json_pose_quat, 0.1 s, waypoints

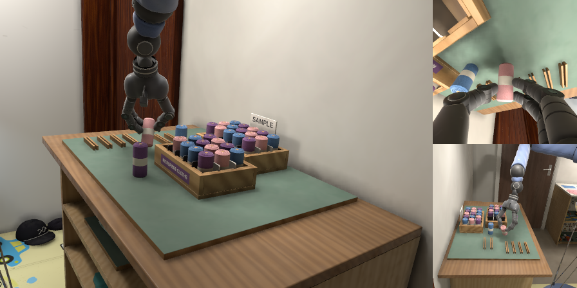R 592 93 91, 11 47 -88, -97 25 1, 26, tips 0 -24 177, 15 23 178, -15 26 178. Base. Camera 479 -918 339, 29 92 -28, 96 -28 8
{"arm": {"position": [0.592, 0.093, 0.091], "rotation": [0.194, -0.594, 0.765, 0.155], "gripper": 0.026, "thumb": [0.000, -0.024, 0.177], "index": [0.015, 0.023, 0.178], "middle": [-0.015, 0.026, 0.178]}, "base": [0.000, 0.000, 0.000]}

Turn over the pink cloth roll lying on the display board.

{"arm": {"position": [0.592, 0.091, 0.093], "rotation": [0.308, -0.521, 0.766, 0.215], "gripper": 0.012, "thumb": [0.000, -0.011, 0.172], "index": [0.015, 0.013, 0.175], "middle": [-0.015, 0.015, 0.175]}, "base": [0.000, -0.001, 0.000]}
